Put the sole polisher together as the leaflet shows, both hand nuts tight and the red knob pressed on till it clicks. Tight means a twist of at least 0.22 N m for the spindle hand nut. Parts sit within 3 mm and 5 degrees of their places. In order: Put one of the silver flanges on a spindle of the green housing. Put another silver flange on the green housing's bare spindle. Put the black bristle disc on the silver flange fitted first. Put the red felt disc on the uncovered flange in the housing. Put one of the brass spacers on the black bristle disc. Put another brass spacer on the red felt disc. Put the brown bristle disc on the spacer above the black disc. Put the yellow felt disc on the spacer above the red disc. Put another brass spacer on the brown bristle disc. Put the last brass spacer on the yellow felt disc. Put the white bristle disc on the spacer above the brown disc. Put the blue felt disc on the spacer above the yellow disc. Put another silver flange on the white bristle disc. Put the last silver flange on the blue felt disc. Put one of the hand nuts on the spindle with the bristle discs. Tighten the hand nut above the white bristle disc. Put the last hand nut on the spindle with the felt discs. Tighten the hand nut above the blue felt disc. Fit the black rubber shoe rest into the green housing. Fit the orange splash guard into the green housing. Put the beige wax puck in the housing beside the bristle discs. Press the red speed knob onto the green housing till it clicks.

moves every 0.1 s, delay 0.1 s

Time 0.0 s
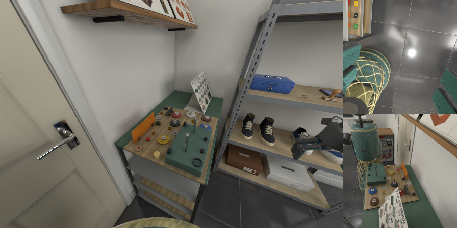C534 R624589307500600499585500447112e655504194

hold
R497497506
R493494514
R487490525500498500500
R482486534500496500500e490486535
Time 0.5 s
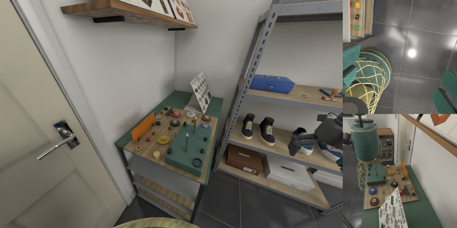C534 R622587311500600499585500447112e654502198

R480484539500496500500e488487540
R480486540501495500500e487488540
R480486541501494500500e486490540
R479486541501494500500e486492540
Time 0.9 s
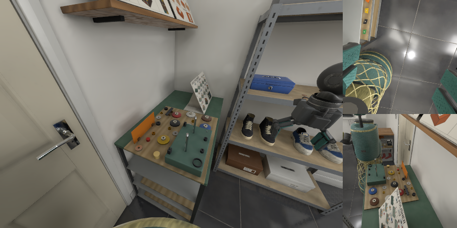C534 R614581328500600499588500453112e649496215

R479488541501495500500e485494540
R479490541501495500500e485495539
R482493535501496500500e487497534
R488496525e490499524
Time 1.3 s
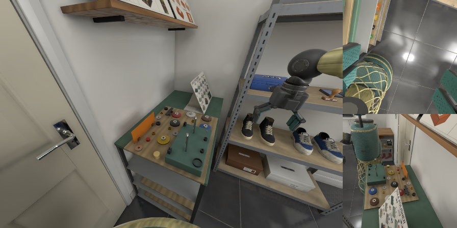C534 R604576346500600499592500461112e642493233

R493498514501499500500
hold
hold
R500500500
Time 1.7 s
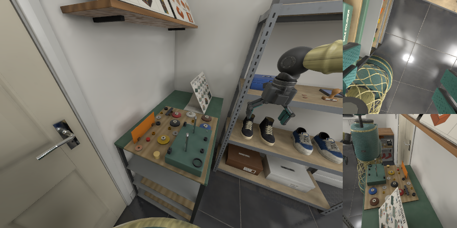C534 R602575352500600500593500462112e639492240

hold
hold
hold
hold
B500500501
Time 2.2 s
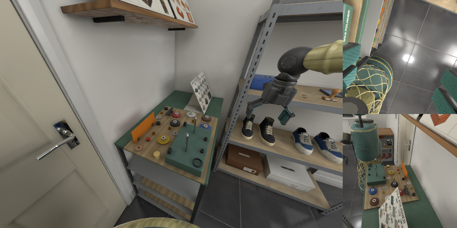C534 R602575352500600500592500462112e639492240

B500500508
B501500520
R498500502 B502500533
B503500545
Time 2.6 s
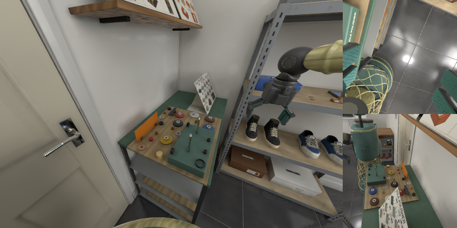C534 R602575352500600501592500462112e639493238

B503500555
R499500501 B503500563
B504500569
R498500501 B504500573
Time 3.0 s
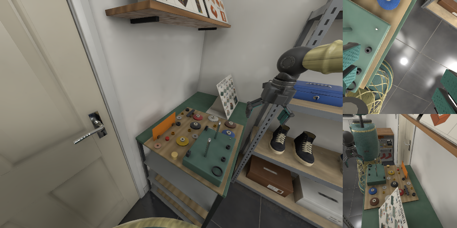C534 R602575352500600500592500462112e639492236

B504500574
R499499499500499500500 B504500571
B504500567
B504500561
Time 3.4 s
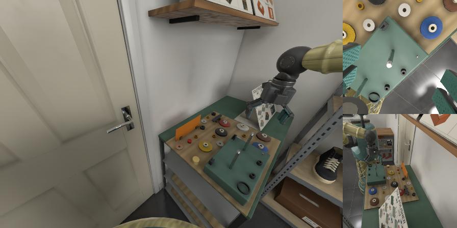C534 R601575352500600500593500463112e639492236

R500500500 B503500552
B502500541
B502500528
R501500498 B501500515
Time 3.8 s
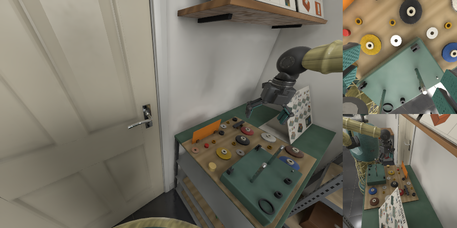C534 R601575352500600500593500463112e639492239

R502500498500501500500
hold
hold
hold
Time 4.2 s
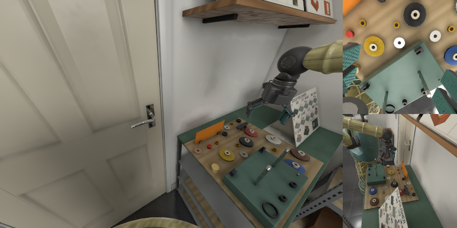C534 R602575352500600500592500462112e638492240

R507509501 B500500500
R516519500499502501460
R522527501495506503460
R523530501491510504460e510517515
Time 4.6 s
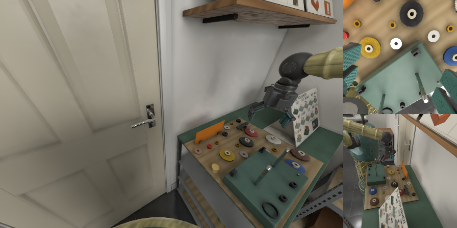C534 R607580352499600498591500460104e640494240

R522530502490513505463e510520517
R522529501490514506500e510520516
R522529500490514507500e510521515
R521529501491513507500e511522514
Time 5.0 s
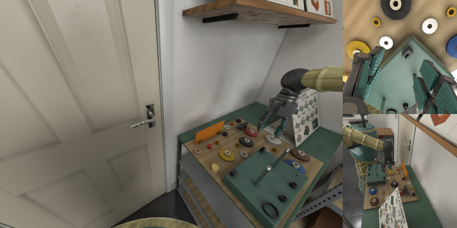C534 R617594352488598484582500442058e644502247

R520530501491513507500e512524513
R519530501491513508500e512525512
R519531500492513508500e513527510
R518531501493514508500e513528508
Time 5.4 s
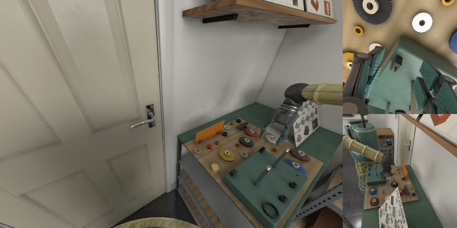C534 R626607353473593474568500427058e650513253

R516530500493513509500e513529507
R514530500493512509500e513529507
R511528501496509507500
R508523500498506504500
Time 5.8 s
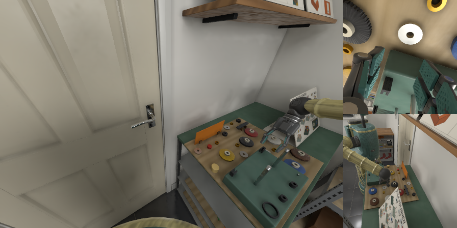C534 R632621353456585472553500415058e655526257

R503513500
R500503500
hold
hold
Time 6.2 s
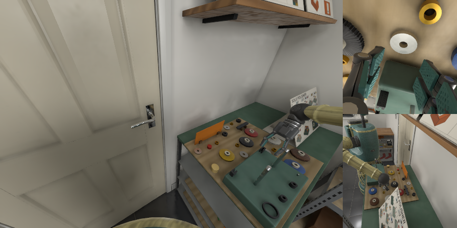C534 R634625353453584472550500414058e657530258

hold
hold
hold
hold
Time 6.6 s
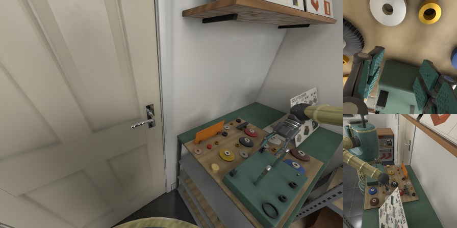C534 R634625353453584473550500414058e657530258

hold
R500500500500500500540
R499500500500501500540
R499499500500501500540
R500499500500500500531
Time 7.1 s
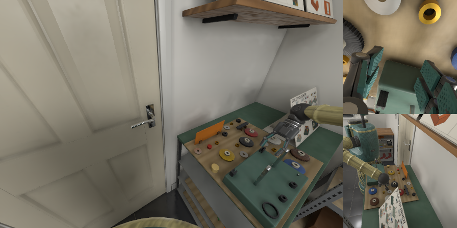C534 R634625353453584473550500413069e657530258

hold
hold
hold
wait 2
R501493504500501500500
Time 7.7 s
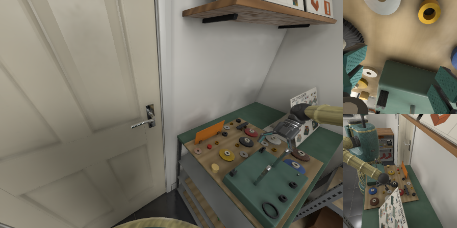C534 R634625353453584473550500413100e657530258

R503486509500503500500
R504487512500509500500
R504492513500514500483e501500497
R505496513500517500500e503502495
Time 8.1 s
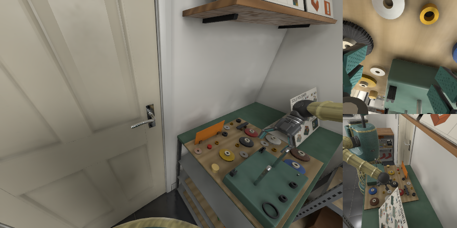C534 R636621357451584477541500409100e656529258

R506498514500518500461
R505499516500519500500
R505500516501519500500
R505502515501518500500
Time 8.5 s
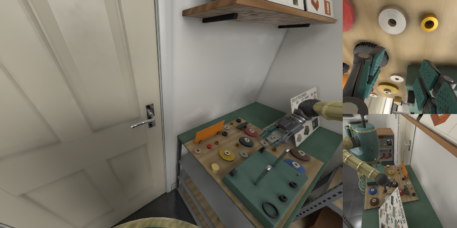C534 R638620364446584492514499401057e657529257

R506504513500518500500
R505506513500518500500e503500495
R504507513501518500500e503500495
R504508510501515500500e502501497
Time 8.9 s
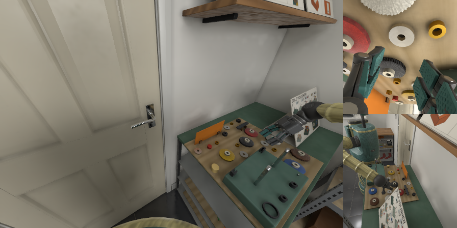C534 R640622370446584507487499401057e657529256

R503509507500510500500e502503498
R501506504500505500500
hold
R500499499
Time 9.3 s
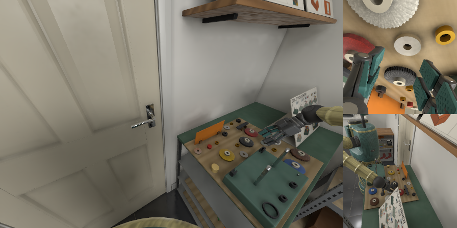C534 R641625373447584514474499403057e658529255

hold
hold
hold
R499509499
R499516499
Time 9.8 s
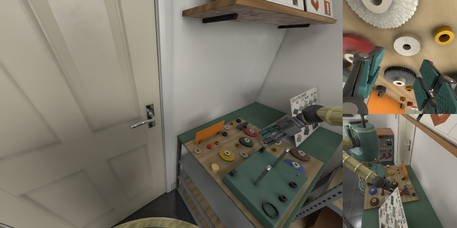C534 R641625372447584514474500403057e658529255

R500514499
R500507500
hold
R499500500500500499500
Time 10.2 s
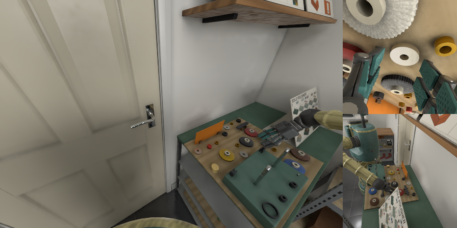C534 R641631372447584514474500403057e658531256

R500500500500500499460
R500500500500500500460
R500500500500500500460
R499500500500500500460
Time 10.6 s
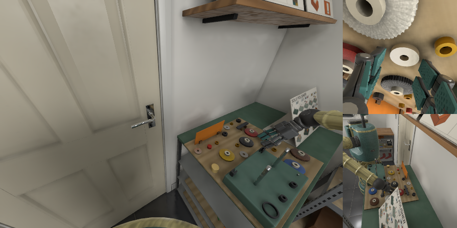C534 R641631372448584514474500403045e658531256

R499500500500500500490
R499500500500500500490
R500500500500500500490
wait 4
R499487499
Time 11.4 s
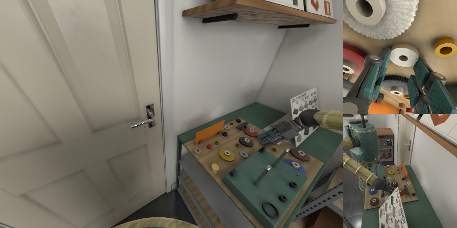C534 R642631372447584514474500403038e658531256

R498472498
R495458495500499500500e496480487
R491451491500497500500e496478483
R487450485500495500500e495475480
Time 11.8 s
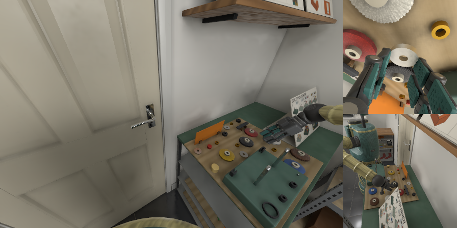C534 R641620371447584514475500403038e657526253

R483453479500494500500e495475478
R478457474499494500500e495475474
R475462470499494500500e496478472
R472467466500493501500
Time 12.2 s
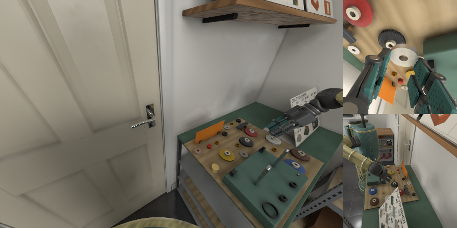C534 R634600362447584510482501402038e655514242

R470472463499493501500
R468476462499493500500e498484468
R467480461499493500500
R467484459499494501500
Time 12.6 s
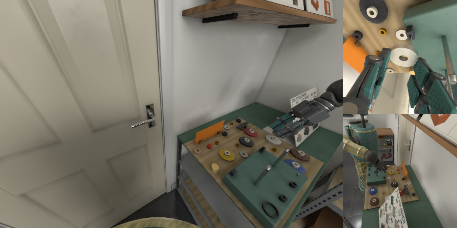C534 R621587346447584505491501400038e654506228

R466488458500494501500e499491467
R465491458500493500500e500495469
R465494458499493500500e499496470
R465498458499494501500e499497472
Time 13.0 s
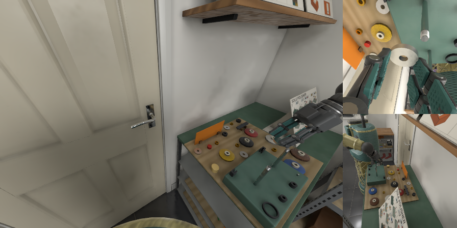C534 R606582328446584501501501400038e653502213

R467501460499494501500e500498474
R474505467e500500480
R481507477499498500500e501501487
R490505489e501501494
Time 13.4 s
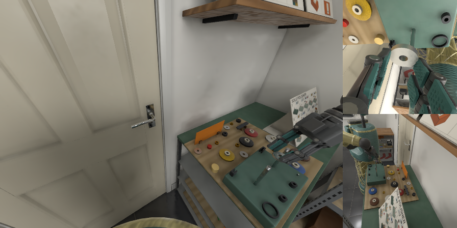C534 R593582311446584496508500400038e653500201

R496502497e500501499
Re500501500
hold
R499500500
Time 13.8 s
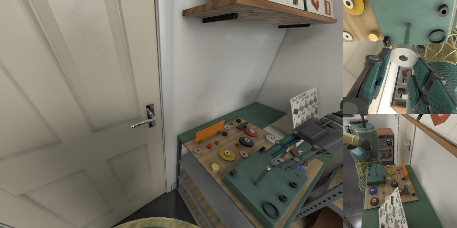C534 R590583308446584495509500400038e653501200

R492501499
R484502497
R481502496501500500500
R484504496
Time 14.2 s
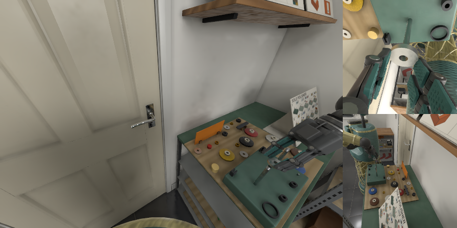C534 R586584307446584495509500400038e652499200

R491506498500500501500
R497507499500499501500
R500508500500492500500
R500510499500486500500
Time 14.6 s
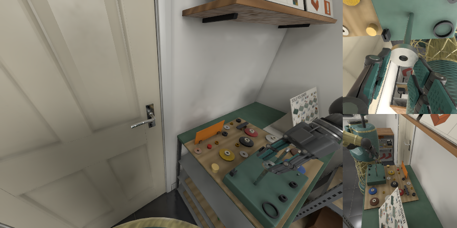C534 R583586306446584494511500401038e652499201

R500510500500482500500e506508523
R499510499500480500500e505508526
R500510499500480500500e503506526
R500511500500482500500e502506523
